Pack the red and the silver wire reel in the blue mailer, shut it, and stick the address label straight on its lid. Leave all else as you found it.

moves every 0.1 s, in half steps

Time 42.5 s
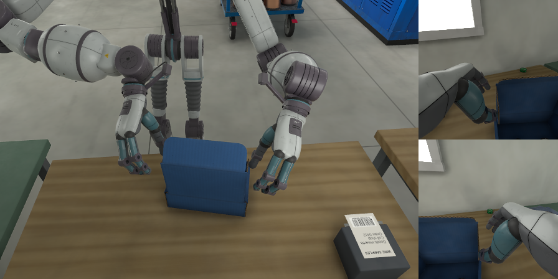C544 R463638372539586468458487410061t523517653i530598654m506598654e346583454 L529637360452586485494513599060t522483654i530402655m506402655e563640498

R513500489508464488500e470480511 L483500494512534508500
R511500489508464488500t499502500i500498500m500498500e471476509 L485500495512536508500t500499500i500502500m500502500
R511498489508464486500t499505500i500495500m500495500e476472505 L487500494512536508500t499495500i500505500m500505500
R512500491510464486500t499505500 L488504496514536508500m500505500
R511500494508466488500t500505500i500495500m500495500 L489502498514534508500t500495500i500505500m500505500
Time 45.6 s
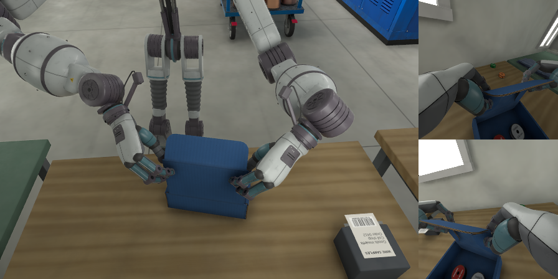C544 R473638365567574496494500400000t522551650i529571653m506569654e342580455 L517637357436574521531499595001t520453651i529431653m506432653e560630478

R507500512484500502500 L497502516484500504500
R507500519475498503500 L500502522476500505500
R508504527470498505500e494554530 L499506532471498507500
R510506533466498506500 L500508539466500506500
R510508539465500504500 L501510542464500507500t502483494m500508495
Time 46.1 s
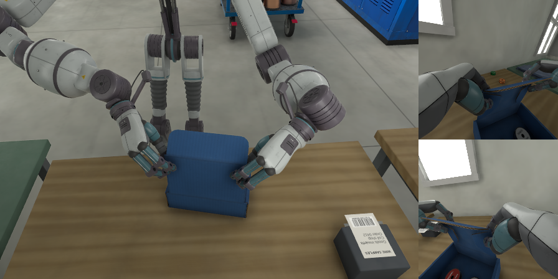C544 R474639369564575483495482402000t522551650i529571653m506569653e340592462 L518637361434575506529518594001t520452651i529430654m506433653e560638491

R512514543465500504500 L502516544464500507500
R511520545463500505500t500518493m501492497 L502524546464502507500
R512526544463500505500e507586559 L503528548466502506500
R512532543465500504500e511586562 L502536546466502506500
R510538539465500504500e515584563 L503540542468500506500
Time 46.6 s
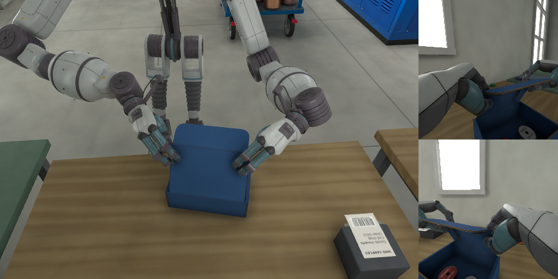C544 R476642380560568458498449414000t522551651i529571653m506569654e341612476 L520641373430568481527551581001t520452651i529430654m506432653e553649510

R510538533469502503500e518574559 L502542533472500506500
R509536524474502504500 L501540525476500505500
R507528512482500503500 L499530515482502504500t502483494m501510495
R505522507490500502500t500514494i500495498m500493497 L498524507490502502500
R504510500496500500500t500505498i500498499m500497499 L496514501
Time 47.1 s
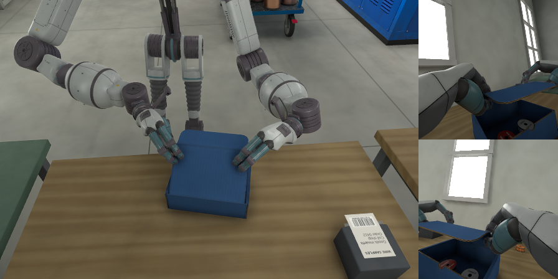C544 R477649386557561445500433426000t521550651i529570652m506570654e344625488 L521647379427560468525568569001t520453652i529432653m506432653e545654519

Rt501500500i500501500m500499500 L496510501500500500500
Rt501500500m501500500
Rt501500500i500502500m500501500 Li500511496
Ri500502500
Rt501499499i500504500m500503499
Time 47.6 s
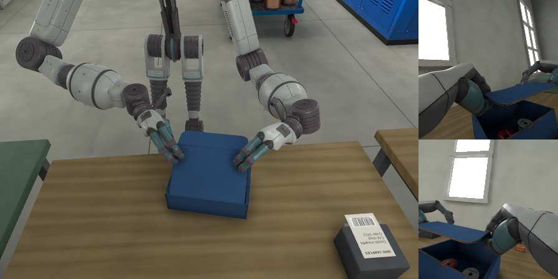C544 R477649386557560444500432426005t521546652i530572652m506572654e344626488 L521648379427560467525568569001t520453652i529432653m507432653e544655519

Rt501493500i500508501m500509500 Lm500511494
Rt501486501i500513502m500515500
Rt502480501i500515502m500515500
Rt502478500i500515501m500512500
Rt502478499i500514500m500509500
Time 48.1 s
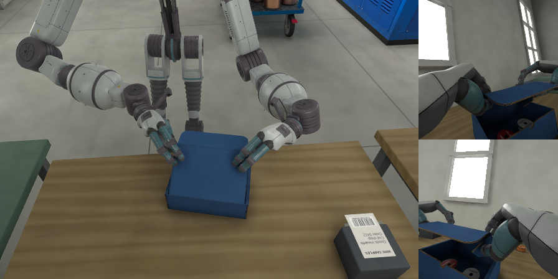C544 R477649386558560445500432426044t522526652i530590654m506589654e344626488 L521648379427560467525568569001t520453652i529432653m506432652e544655519

Rt501482499i500509500m500507500
Ri500504500
Rt500500501i500500501
Rt499509501i500498500
Rt499511501 Lt503483494m501512494
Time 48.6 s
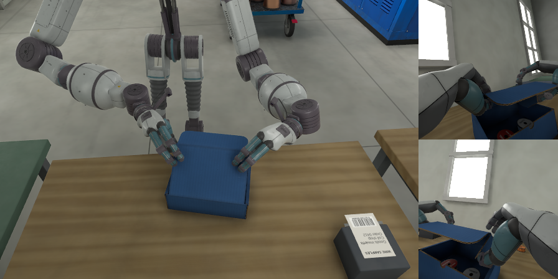C544 R477649386558560445500432426065t522512652i530598655m506596654e344626488 L520648379427560467525568569001t520453652i529432653m506432652e544655519

Rt499510501i500498500
Rt500508501
hold
Rt500505500
R497502499499500503500t500503500
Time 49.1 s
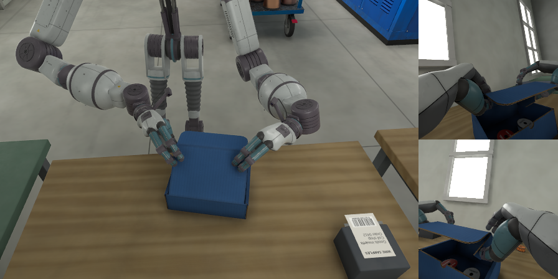C544 R477649386558560445500432426054t521522654i530596655m506596654e344626488 L520648379427560467525568569001t520454652i529432653m507432652e544655519

R493502498500498504500
R483500500500496506500
R471500502502494510500t501500500
R456496504502494512500t500499500
R449490500502494512500t500497500e448452494
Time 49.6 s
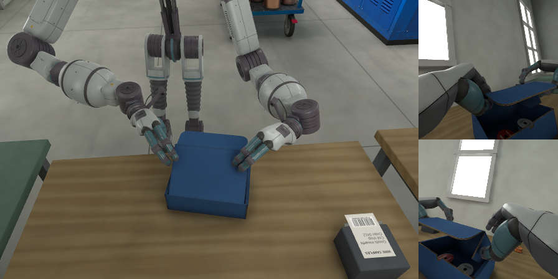C544 R471649387555564447507433426052t522523654i530596655m506596654e338621487 L520648379427560467525568569001t520454652i529432653m507432652e544655519

R457476495504496509500e453444483
R474462488507498506500e468442471
R505446485513500501500e489440453
R536436488521502499500e511438434 Li500510496m500512493
R566440494527504498500e535442418
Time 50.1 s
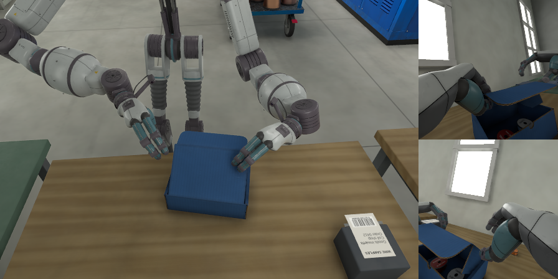C544 R468638385553571453510440421055t521521654i530596655m506596654e332606478 L520648379427560467525568569001t520454652i529432653m507432652e544655519

R586452502531504497500e556450417
R596472506533504496500e573464421
R608480509534506494500t507503500e587480429
R604500516535506496500t502501500e591494440
R602504521533504496500e591500451
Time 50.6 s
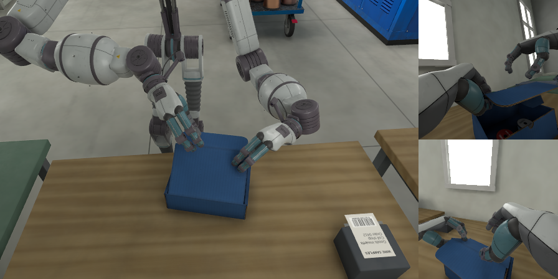C544 R493632387555579473504465406055t522520653i530596655m506596654e351598459 L520648379427560468525568569001t520454652i530432653m506432652e544655519

R590510524528504496500e582504463
R575510523523504498500e571504473
R551508517516504498500e551504483
R534504511510502498500
R515506505
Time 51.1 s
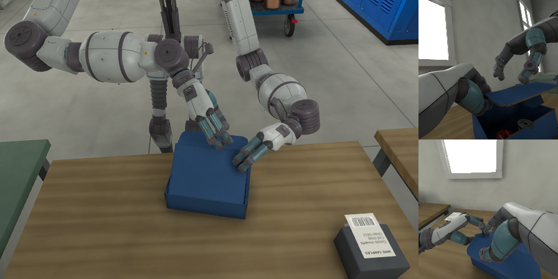C544 R511634393556581487500484401055t522520653i530596655m506596654e367600453 L520648379427560467525568569001t520454652i530432653m506432652e544655519

R504502500502500499500
hold
hold
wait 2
R499504498 Lt502492498i500504499m500506497
R499508496498500501500 Lt500501500i500501500m500501500
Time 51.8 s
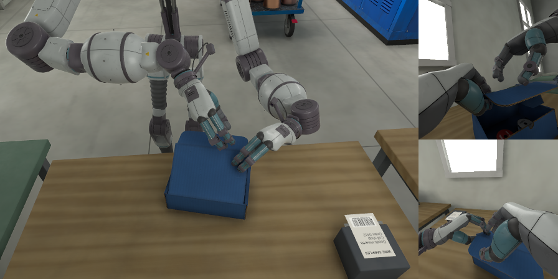C544 R511634393557581487500484401055t522520653i530596655m506596654e368600453 L520648379427560467525568569002t520454652i530432653m506432652e544655519

R498514494496500501500 L499504498501500497500i500499500m500499500
R498518494496498501500 L500504500500502496500
R498520494496498500500 L500504500499506492500t500500499i500499500m500499500
R498520494494500500500 L502504499500508487500i500499500m500499500
R500518496 L502502499501512485500t500504500i500495500m500495500
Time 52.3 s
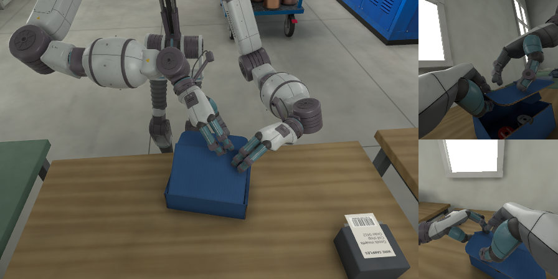C544 R511639392556581484501480402055t522520654i530596655m506596654e367603454 L520648379430565470533566567009t520458652i530429654m506429653e547653518

R500510496 L504502500499516481500t501509501i500489500m500488501
L506500498499518479500t502513501i500484500m500483501
R499504498t499500500 L505498496500522478500t503512500i500485500m500490501
L507496495502524478500t502509500i500494501m500496501
R500502500 L512494493502524478500t502505500i500501501
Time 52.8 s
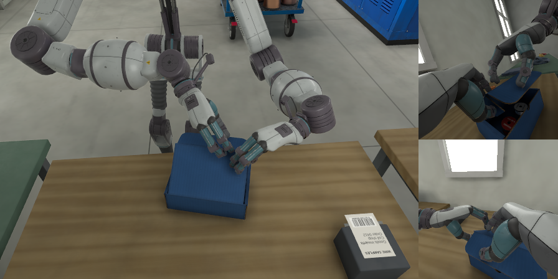C544 R511640391556581484501480402055t522520654i530596655m506596654e368604455 L522649379439577483556558559040t522474653i530412654m506414654e557647510

L526494490505524479500t500498501
L539494485508520482500t499496500
L550498473511514485500t499495500
L548508458515510488500
Rt499499499 L537520439513508489500
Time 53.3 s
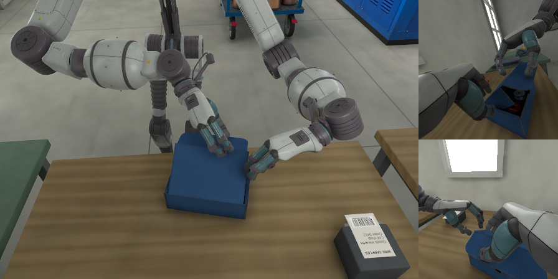C544 R511640391556581484501480402055t521521653i530596655m506596654e368604455 L532649374448585497571546554035t521470653i530414655m506414654e567635494

L522532423511506489500
L507546416510506488500
L497554418510506486500
L487556430508506486500
L480550448504504488500
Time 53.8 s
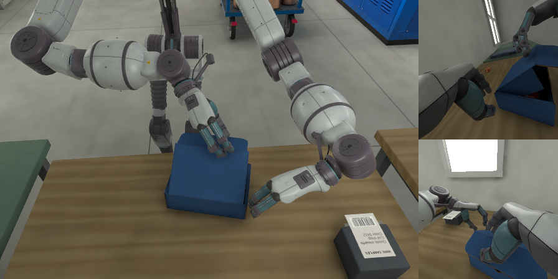C544 R511640391556581484501480402056t521520653i530596655m506596654e368604455 L533662353457590509579533552035t521469653i530415655m506414654e561621469

L477538468503502490500
Rt500500501 L481526484502502493500
hold
L497504499
hold
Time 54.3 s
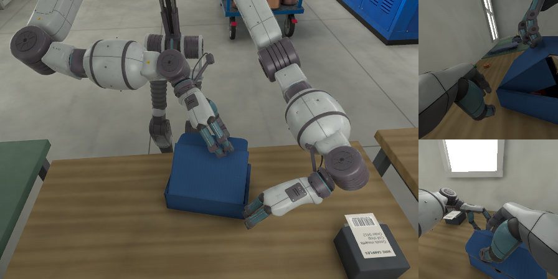C544 R511640391556581484501480402056t521520653i530596655m506596654e368604455 L531667350460591511581529552035t521469653i530415655m506414654e557618463

hold
L495500504
L493502509
R500502500498500501500t500501500e499496498 L490504514
R500504500 L490502519
